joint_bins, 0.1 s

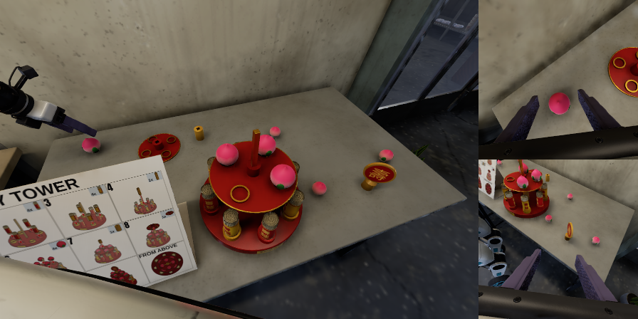R joints 49 101 -44 78 -40 88 -78, 388 -511 293, 35 61 -72, 87 -50 0, 70. L joints 72 78 -81 60 -79 55 -22, 525 649 97, 45 0 -89, -1 -100 0, 80. Torso joints 378. Base. Head 12 50. Camera 145 16 542, 63 13 -77, 21 -98 0

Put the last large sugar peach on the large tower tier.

128 128 128 128 128 128 128 140 123 126 127 124 132 123 124 160 128 128 128 128 128 128
